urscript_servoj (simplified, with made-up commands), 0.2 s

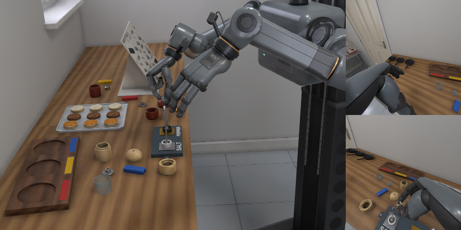R joints 36 50 -40 132 36 -86 93, 532 -69 1051, 3 42 -91, 96 -27 -9, 0, tips 17 34 124, 24 58 124, 6 44 67, -13 41 60. L joints 30 77 -4 113 73 -78 68, 599 338 1205, 15 -43 -89, -91 -41 5, 96, tips 17 13 122, 29 -106 123, 6 -107 125, -18 -107 121. Torso joints 693. Base. Camera 973 1288 1610, -30 -86 -41, -93 35 -6
right: servoj([0.6301, 0.8708, -0.6941, 2.2997, 0.6275, -1.5037, 1.6210])
right: rq_move(254)
right: set_thumb([0.017, 0.034, 0.124])
right: set_index([0.024, 0.058, 0.124])
right: set_middle([0.006, 0.044, 0.067])
right: set_ring([-0.013, 0.041, 0.060])
left: servoj([0.5193, 1.3522, -0.0634, 1.9751, 1.2733, -1.3675, 1.1791])
left: rq_move(0)
left: set_thumb([0.017, 0.013, 0.122])
left: set_index([0.029, -0.106, 0.123])
left: set_middle([0.006, -0.107, 0.125])
left: set_ring([-0.018, -0.107, 0.121])
set_torso([0.693])
set_base([0.000, 0.000, 0.0000])

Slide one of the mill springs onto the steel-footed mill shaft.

right: servoj([0.6118, 0.8577, -0.6896, 2.2948, 0.6229, -1.4747, 1.6313])
right: rq_move(255)
right: set_thumb([0.019, 0.038, 0.123])
right: set_index([0.024, 0.054, 0.123])
